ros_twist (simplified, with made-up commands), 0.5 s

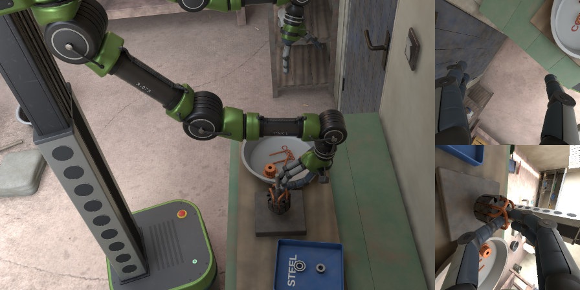R 501 -396 162, -78 4 -62, -62 3 78, 9, tips 0 -14 145, 12 13 147, -12 13 147. L 734 40 255, 26 -6 -96, -94 -25 -24, 126, tips 0 75 145, 12 -74 147, -12 -74 147. Base. Camera 226 -1173 1232, 9 69 -72, 95 -26 -14

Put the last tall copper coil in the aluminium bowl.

right_twist: {linear: {x: -0.002, y: 0.000, z: -0.003}, angular: {x: 0.00, y: 0.00, z: 0.00}}
right_gripper: {position: 0.000}
right_thumb: {thumb_x: 0.000, thumb_y: 0.008, thumb_z: 0.000}
right_index: {index_x: 0.000, index_y: -0.013, index_z: 0.002}
right_middle: {middle_x: 0.000, middle_y: -0.012, middle_z: 0.002}
left_twist: {linear: {x: 0.000, y: 0.000, z: 0.000}, angular: {x: 0.00, y: 0.00, z: 0.00}}
left_gripper: {position: 0.126}
left_thumb: {thumb_x: 0.000, thumb_y: 0.000, thumb_z: 0.000}
left_index: {index_x: 0.000, index_y: 0.000, index_z: 0.000}
left_middle: {middle_x: 0.000, middle_y: 0.000, middle_z: 0.000}
cmd_vel: {linear: {x: 0.000, y: 0.000}, angular: {z: 0.000}}
